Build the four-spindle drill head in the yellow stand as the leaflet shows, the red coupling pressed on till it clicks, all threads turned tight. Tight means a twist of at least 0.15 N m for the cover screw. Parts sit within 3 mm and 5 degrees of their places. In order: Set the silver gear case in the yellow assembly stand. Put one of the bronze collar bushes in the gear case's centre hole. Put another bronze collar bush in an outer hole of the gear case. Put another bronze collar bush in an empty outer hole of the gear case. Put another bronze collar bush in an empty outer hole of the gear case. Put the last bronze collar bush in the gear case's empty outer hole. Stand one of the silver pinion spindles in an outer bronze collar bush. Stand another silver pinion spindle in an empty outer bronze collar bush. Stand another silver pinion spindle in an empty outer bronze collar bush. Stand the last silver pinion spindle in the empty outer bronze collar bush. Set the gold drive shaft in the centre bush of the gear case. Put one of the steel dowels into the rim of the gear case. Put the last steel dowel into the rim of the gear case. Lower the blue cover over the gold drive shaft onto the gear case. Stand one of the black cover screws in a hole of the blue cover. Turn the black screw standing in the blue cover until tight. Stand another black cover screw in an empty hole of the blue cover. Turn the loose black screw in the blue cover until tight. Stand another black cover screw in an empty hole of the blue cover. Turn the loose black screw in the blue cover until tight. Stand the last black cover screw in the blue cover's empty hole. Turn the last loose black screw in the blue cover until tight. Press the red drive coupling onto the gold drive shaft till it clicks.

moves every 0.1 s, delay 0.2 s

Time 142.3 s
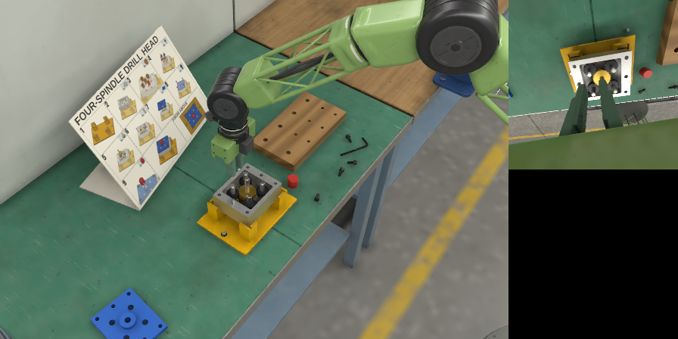C549 R487761481500600500551500586020e581639454

R502543544500493500500
R501545532500495500500
R501539518501497500500
R500530508
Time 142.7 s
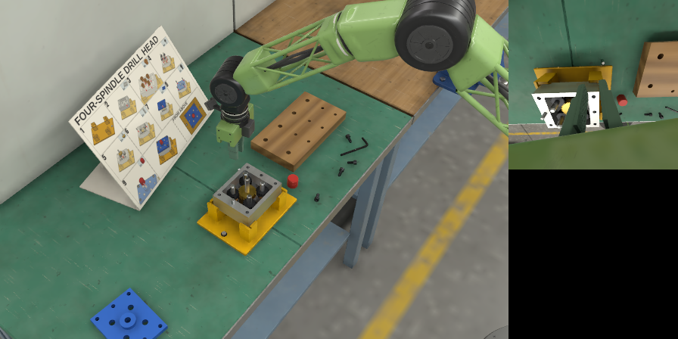C549 R488778502500600499541501591020e576652467

R500518503
R500509501
hold
hold
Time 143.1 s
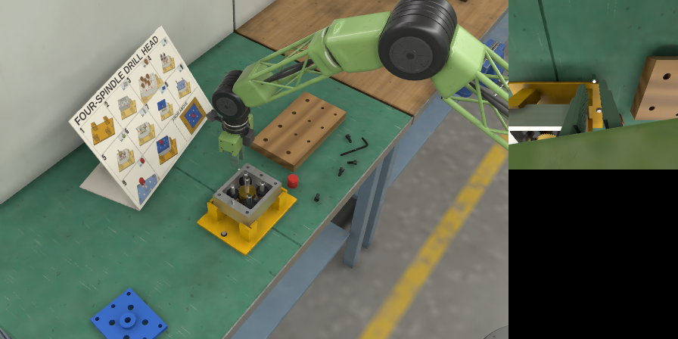C549 R488789505501600500539500592020e574658469

hold
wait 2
R500504500
R500508500
R500515500
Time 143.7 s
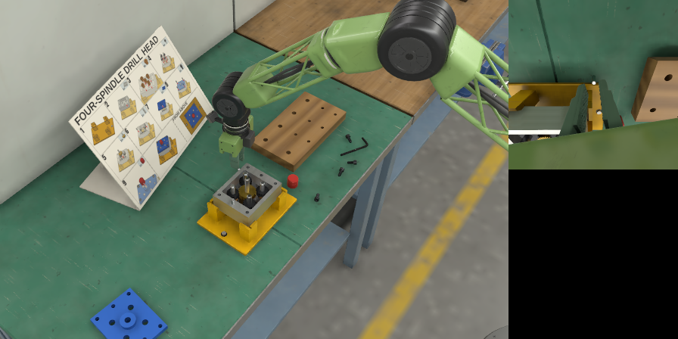C549 R488789505500600500539500592020e574658469

R501520500
R500518500
R500510500
R500503500
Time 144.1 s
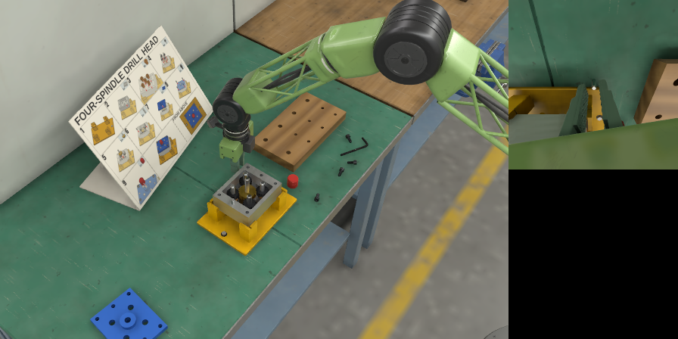C549 R488797505501600500539500592020e571662470

hold
R500500500500500500480
hold
hold
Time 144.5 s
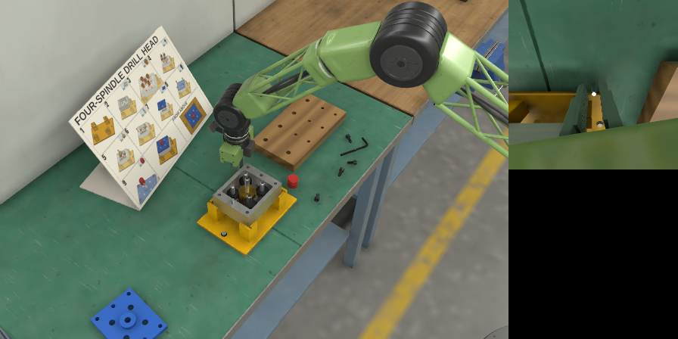C549 R488798505500600500539500592020e571663470

hold
hold
hold
hold
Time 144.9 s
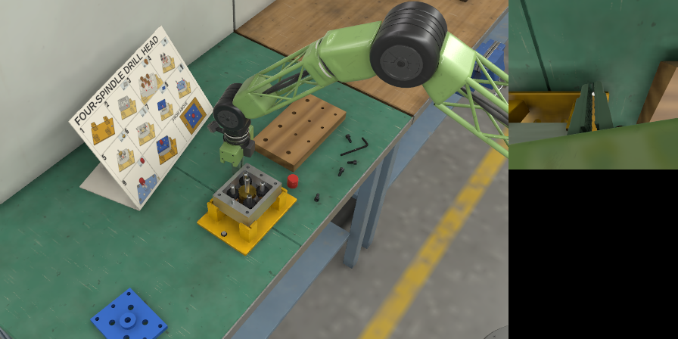C549 R488798505500600500539500592007e571663470

hold
hold
hold
R500500501
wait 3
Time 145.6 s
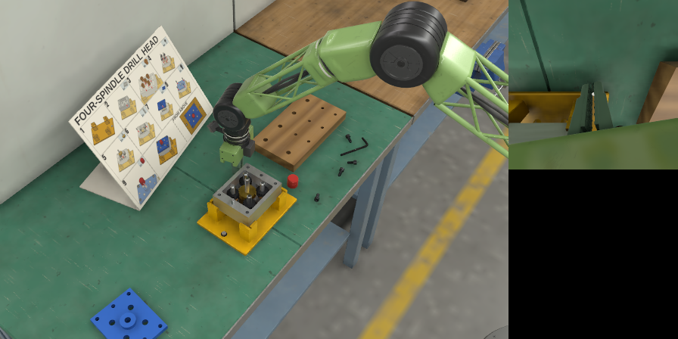C549 R488798506500600500539500592006e571663470

R500497500
R500491500
R500478500
R501466499
R503456497
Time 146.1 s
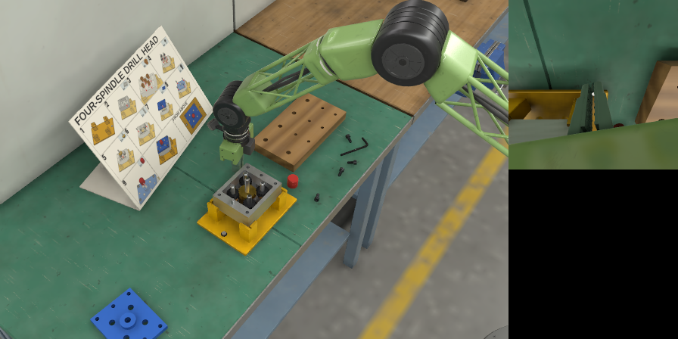C549 R488793506500600500539500592006e573660470

R505453493500499500500
R512454484500498500500
R519459474499498500500
R524472468499498499500
